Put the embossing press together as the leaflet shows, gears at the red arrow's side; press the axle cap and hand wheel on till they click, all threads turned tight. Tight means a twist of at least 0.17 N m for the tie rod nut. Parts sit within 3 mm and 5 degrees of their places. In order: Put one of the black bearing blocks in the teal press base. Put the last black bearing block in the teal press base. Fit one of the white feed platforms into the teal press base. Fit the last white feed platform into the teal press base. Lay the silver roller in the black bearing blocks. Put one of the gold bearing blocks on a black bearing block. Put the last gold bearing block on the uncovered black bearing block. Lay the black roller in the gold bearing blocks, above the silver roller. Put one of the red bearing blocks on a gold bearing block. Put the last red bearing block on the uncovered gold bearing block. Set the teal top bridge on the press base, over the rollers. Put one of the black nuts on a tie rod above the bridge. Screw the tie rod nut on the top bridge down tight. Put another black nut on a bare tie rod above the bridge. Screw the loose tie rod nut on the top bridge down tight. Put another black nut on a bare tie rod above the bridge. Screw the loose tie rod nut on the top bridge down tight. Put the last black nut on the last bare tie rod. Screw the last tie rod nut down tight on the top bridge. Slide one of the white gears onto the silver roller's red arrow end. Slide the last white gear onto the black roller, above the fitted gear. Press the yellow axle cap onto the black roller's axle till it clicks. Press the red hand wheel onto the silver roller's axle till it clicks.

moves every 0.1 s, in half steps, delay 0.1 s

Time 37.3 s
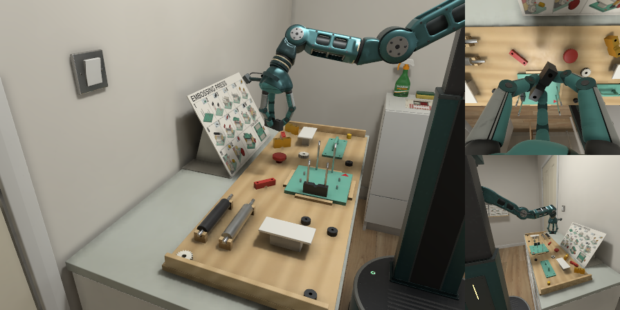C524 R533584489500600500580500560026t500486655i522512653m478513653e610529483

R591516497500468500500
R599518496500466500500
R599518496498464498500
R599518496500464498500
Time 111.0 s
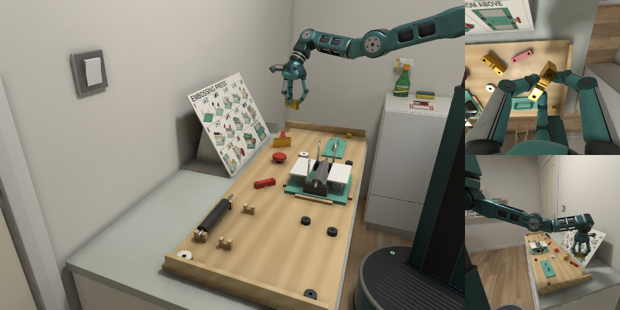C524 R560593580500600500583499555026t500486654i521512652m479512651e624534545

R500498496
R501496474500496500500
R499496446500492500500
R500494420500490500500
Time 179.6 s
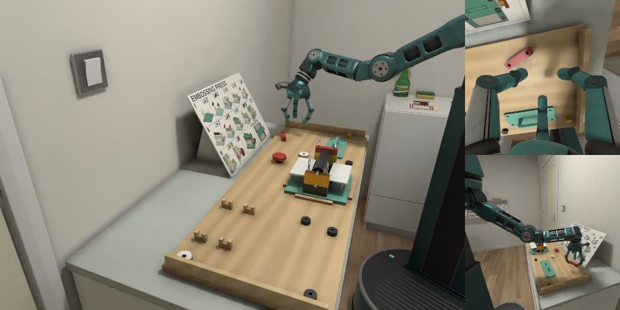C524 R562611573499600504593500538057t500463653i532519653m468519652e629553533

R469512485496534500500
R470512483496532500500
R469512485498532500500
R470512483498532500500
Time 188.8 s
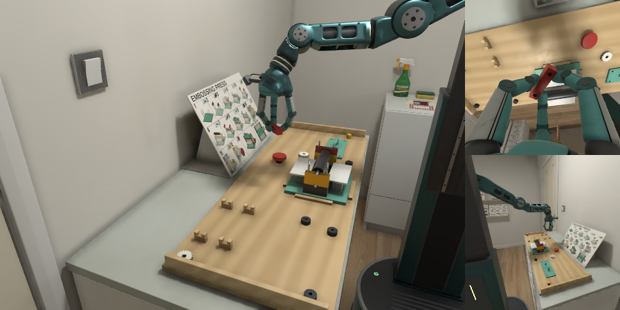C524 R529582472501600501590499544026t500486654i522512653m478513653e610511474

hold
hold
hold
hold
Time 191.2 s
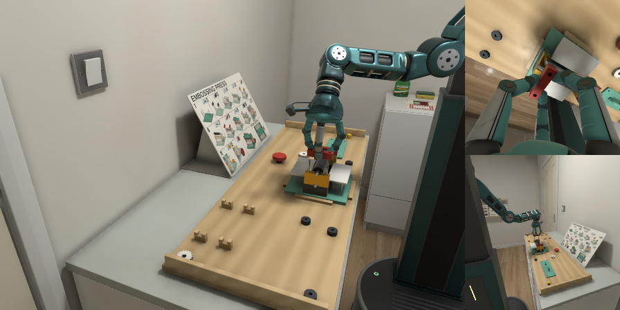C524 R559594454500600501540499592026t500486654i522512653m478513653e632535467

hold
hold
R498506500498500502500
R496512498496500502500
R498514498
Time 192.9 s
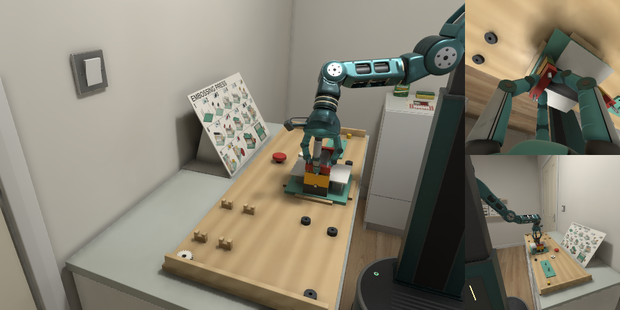C524 R559606453500600499540501591026t500486654i522512653m478513653e630533467

hold
hold
R502500500t500519490i494496498m506496498
Rt500507497i498499499m502499499
Rt500499500i501500500m499500500
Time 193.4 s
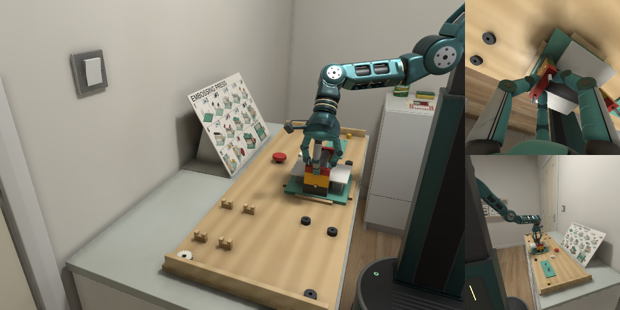C524 R559606453499600499540501591026t500486654i522512653m478513653e630533467

Rt500499500i501501500m499501500
Rt500499499i502501500m498501500
Rt500499499i503502500m497502500
Rt500495499i506503500m494503500
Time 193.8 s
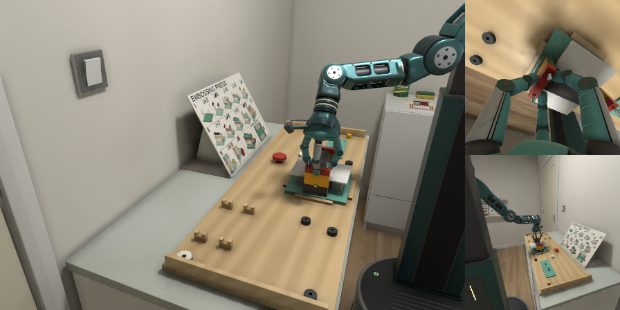C524 R559606453499600499540501591031t500482655i523513653m477513653e630533467

Rt500484498i511506500m489506500
Rt500481498i512507500m488507500
Rt500487499i508504500m493504500
Ri502501500m498501500
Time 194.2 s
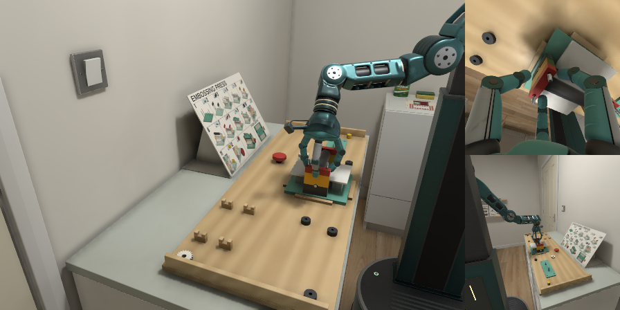C524 R559606453499600499540501591060t500465653i535520653m465520653e630533467

Rt500501500i498499500m502499500
Rt500501500i496498500m504498500
Ri496498500m504498500
hold
hold
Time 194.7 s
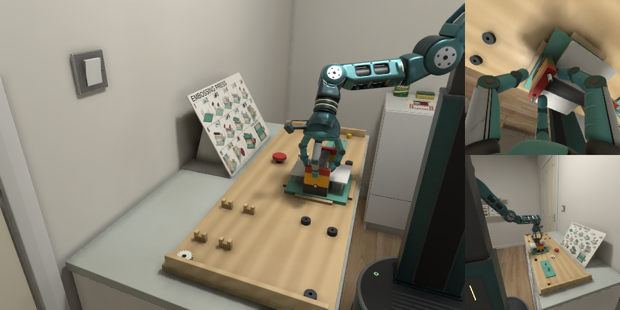C524 R559606453499600499540501591054t500465653i531518653m469518653e630533467

R500498500
R500482500
R500466502
R503452508500506500500
R510446519500512500500
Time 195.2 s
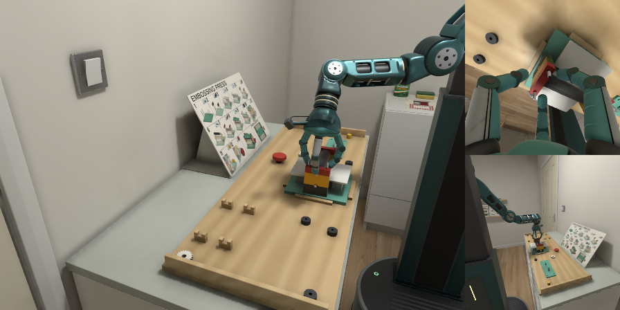C524 R558602453499600499540501592054t500465653i531518653m469518653e631534467

R520460540500520498500
R526482559500530498500
R532494567500536500500
R533498570500536500500
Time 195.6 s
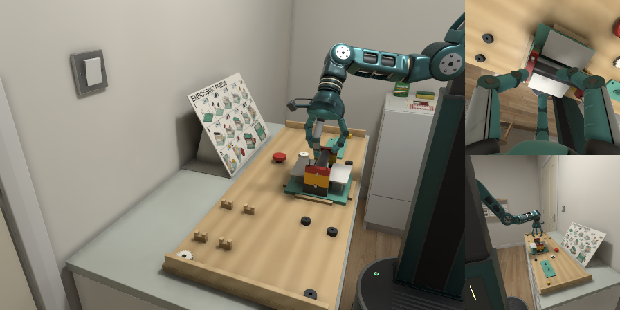C524 R563594463499600499557501582054t500465653i531518653m469518653e641540471

R533500572500536498500
R531502571502538498500
R531502569502538500500
R533500570500538500500
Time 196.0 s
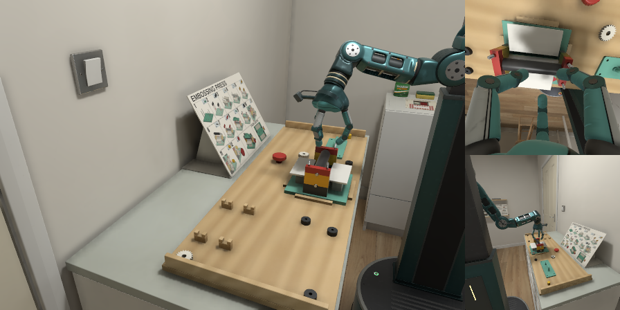C524 R570594479500600500578501563054t500465653i531518653m469518653e649544475

R533500572500538500500
R533502572502536500500
R533508572502536498500
R531514571500538498500
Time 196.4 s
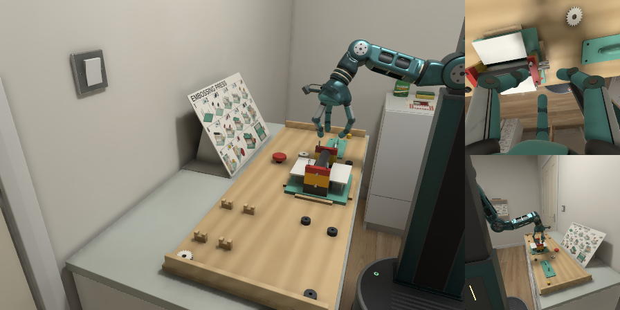C524 R577594493499600499591501541054t500465653i531518653m469518653e654545477

R533522570500538500500
R533526570502536500500
R533528572502536498500
R533528572502538500500
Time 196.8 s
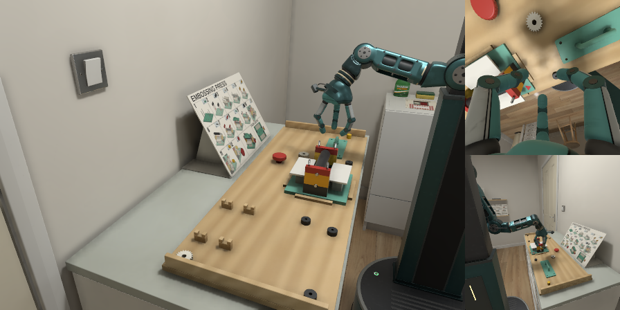C524 R585599511499600500599501510054t500465653i531518653m469518653e660547480

R533528570502538500500
R533528570502538500500
R531526571502536500500
R531526569500536500500
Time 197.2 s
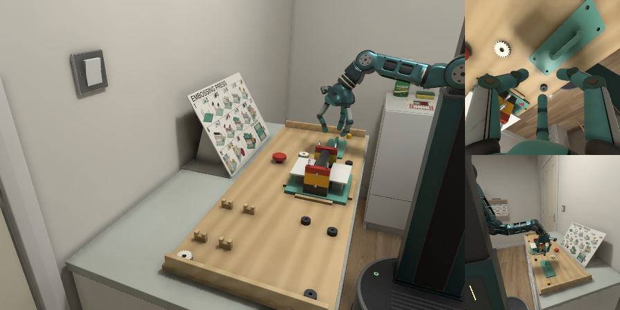C524 R592605527499600500598501481054t500465653i531518653m469518653e661547483

R528522559500532500500
R522518546502524498500
R512508525502512498500
R503502506502504500500
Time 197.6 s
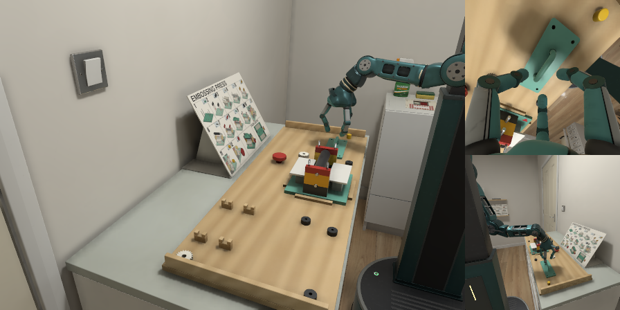C524 R597610539500600500592500461054t500465653i531518653m469518653e661546486

hold
hold
hold
hold
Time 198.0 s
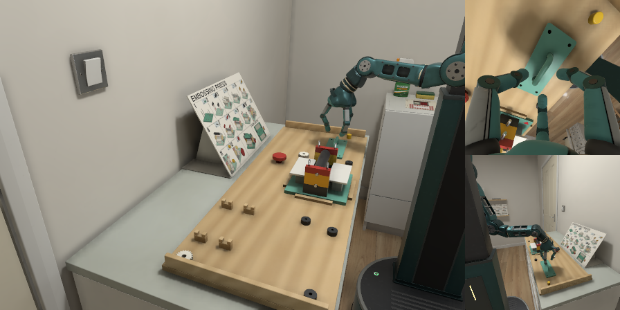C524 R598610539500600501592501460054t500465653i531518653m469518653e661546486

R500512500t500502500i498499500m502499500
R500526500t500508498i491495497m509495497
R498536500t500503500i498499500m502499500
R500538500t500505498i494497498m506497498
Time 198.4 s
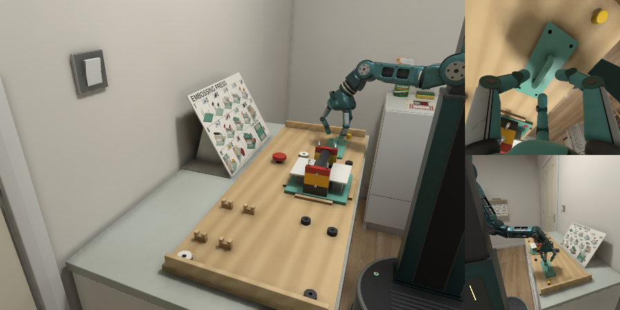C524 R598614539500600500592500460044t500469652i526515652m474515652e661546486

R500532500500500500500t500511496i486492495m514492495
R500520500t500502499i497498499m503498499
R500508500500500500500t500497502i504502502m496502502
R500502500t500493503i509505504m491505504
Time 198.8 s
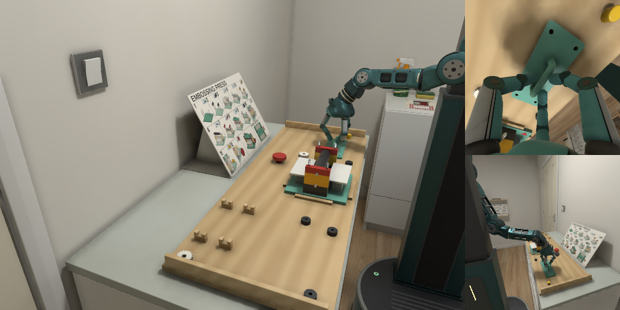C524 R598620539500600500592500460033t500474651i521512650m479512650e660545487

hold
Ri502501501
R500500500t500509500i491495500m509495500
Rt500512502i490494500m510494500
Rt500513501i490494500m510494500
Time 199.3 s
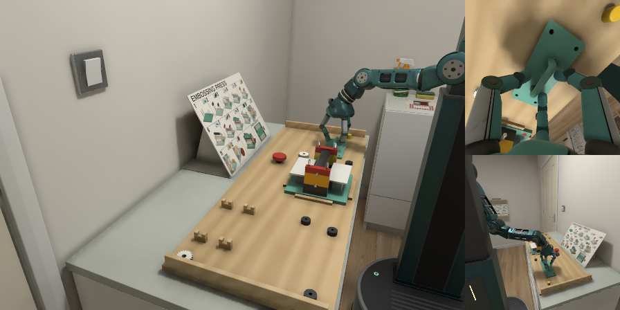C524 R597620539500600500592500460041t500472652i525515653m475515653e660545487

Rt500516498i494497499m506497499
Rt500516495i493496498m507496498
Rt500519493i492495497m508495497
Rt500522490i491495496m509495496
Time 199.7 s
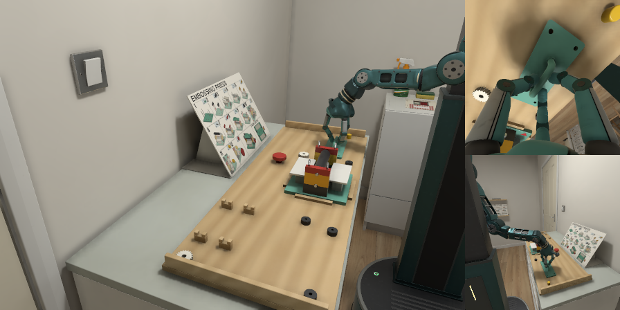C524 R597620539500600500592500460019t500486654i517510653m483510653e660545487

Ri490494495m510494495
Ri489493495m511493494
Ri488493494m512493493
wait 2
R500480500
R500456500
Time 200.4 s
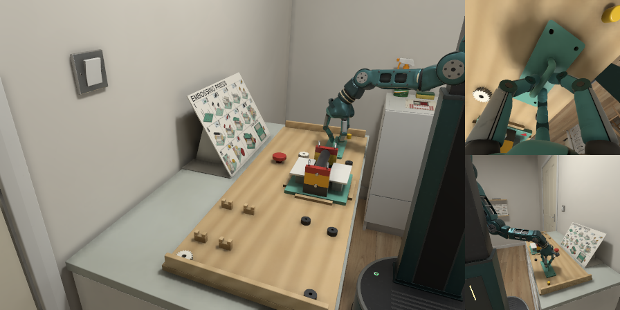C524 R598619539500600500592500460017t500487654i516509653m484509653e660545487

R500430498
R504410496
R505398494
R504396496
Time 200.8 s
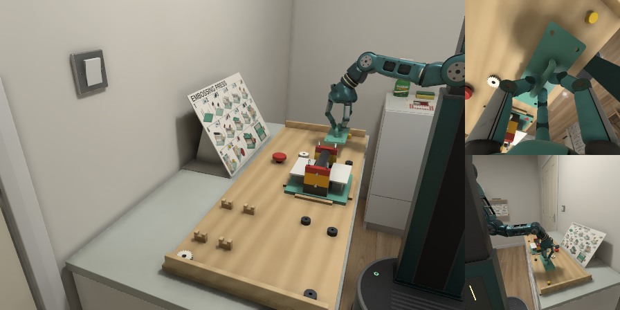C524 R598600538500600501592501460017t500487654i516509653m484509653e662546485

R502410496
R502430498
R502460498
R500486500
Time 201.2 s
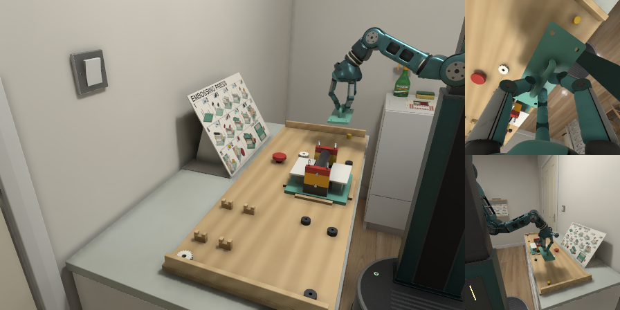C524 R599586537500600501592501460017t500487654i516509653m484509652e661546486

hold
R500498500
B501500500
B506500500
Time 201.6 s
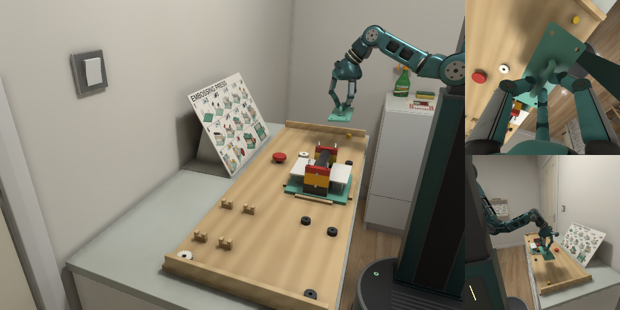C524 R599586537500600500592500460017t500487654i516509653m484509652e661546486

B516500500
B528500499
B539500499
B548500499
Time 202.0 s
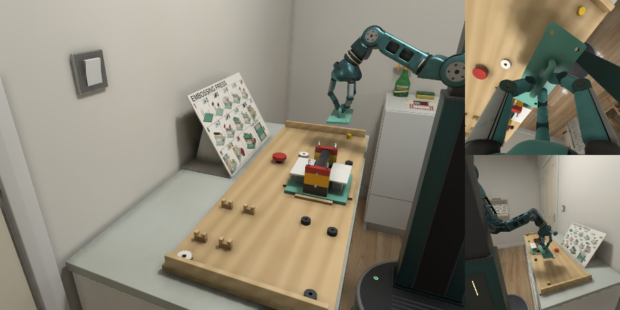C524 R596586531500600500592500460017t500487654i516509653m484509652e658546480

B555500499
B561500498
B564500498
B565500498
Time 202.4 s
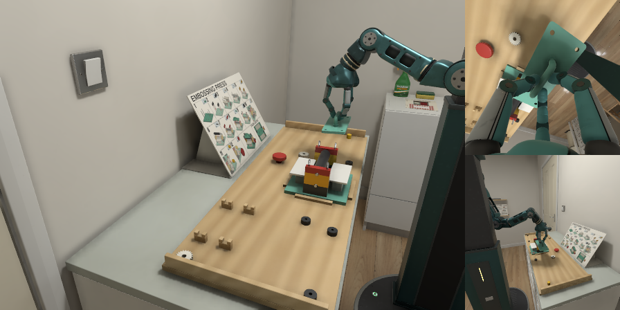C524 R584586504500600500591500460017t500487654i516509653m484509652e646546452

B563500498
B560500498
B554500498
B547500499
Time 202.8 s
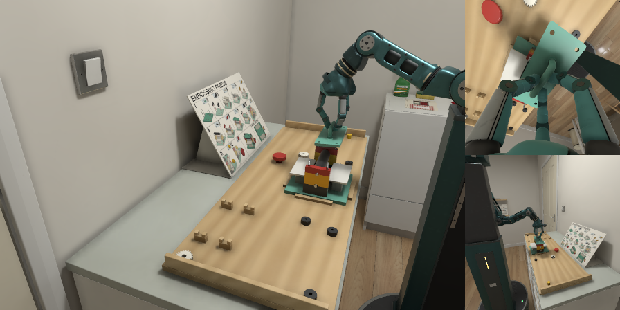C524 R574586482500600500591500459017t500487654i516509653m484509652e637546433

B537500499
B527500499
B516500500
hold
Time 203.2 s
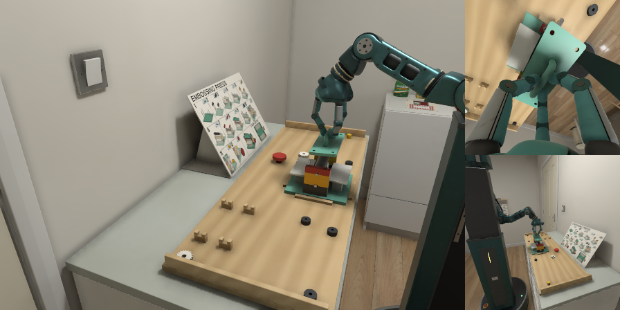C524 R568586468500600501591500459017t500487654i516509653m484509652e630546416

hold
hold
hold
hold
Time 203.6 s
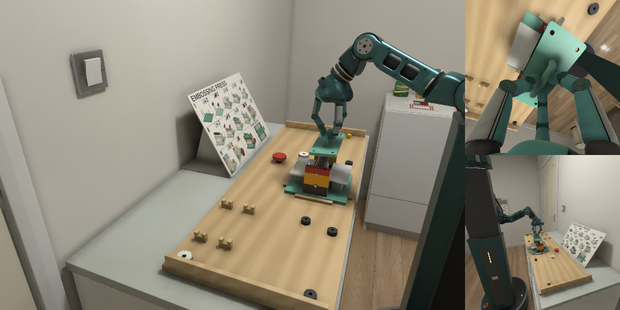C524 R569586469500600500591500459017t500487654i516509653m484509652e630546416

hold
hold
hold
hold
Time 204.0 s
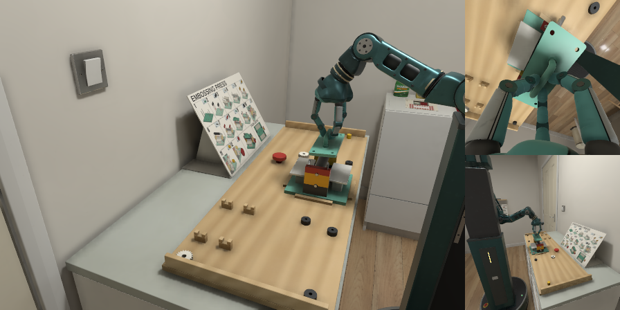C524 R568586468500600500591500459017t500487654i516509653m484509652e630546416

R498504504
R493510507500498500500
R491512507
R491510507
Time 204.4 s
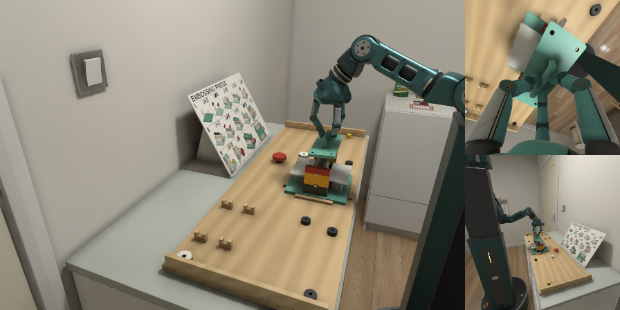C524 R567588470500600500592500460017t500487654i516509653m484509652e629545417

R496506504
R500500502
hold
hold
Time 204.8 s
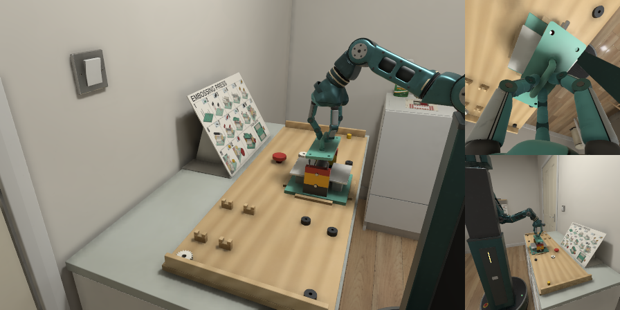C524 R566589470500600500592500460017t500487654i516509653m484509652e629545418

R500498498504500504500
R502498496505500509500
R503500494507498509500
R503500494507498509500
